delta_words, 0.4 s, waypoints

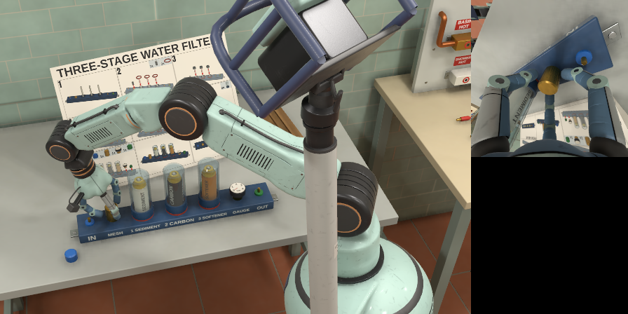R -315 1197 1180, 29 96 7, -59 12 80, 44, tips 0 -30 146, 26 15 147, -26 16 147. Base. Camera 1266, 0 65 76, 100 -1 0

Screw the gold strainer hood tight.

R down 1 tipnear 10 ccw 34 tipright 6t500500500i500500500m500500500
